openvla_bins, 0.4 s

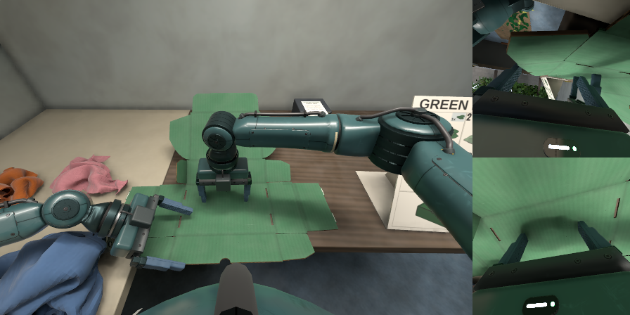R -30 103 526, 0 74 67, 100 -2 2, 100. L -116 169 430, 82 39 41, -3 -70 72, 110. Base. Head 0 42. Camera 442, 0 -74 -67

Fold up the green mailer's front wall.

128 128 128 128 128 128 232 127 106 122 126 127 128 248 128 128 128 128 128
